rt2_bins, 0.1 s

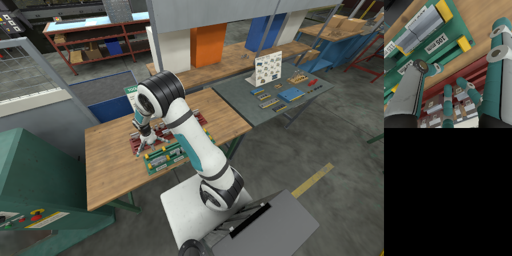R 537 172 97, 0 0 -100, 100 -1 0, 37, tips 0 -27 146, 108 -35 134, 15 21 146, -16 22 146, -111 -36 131. Camera 9 152 877, 54 -30 -79, -49 -87 0

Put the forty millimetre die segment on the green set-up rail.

0 145 124 128 128 128 128 194 128 128 128 128 128 128 128 128 128 128 128 128 127 128 126
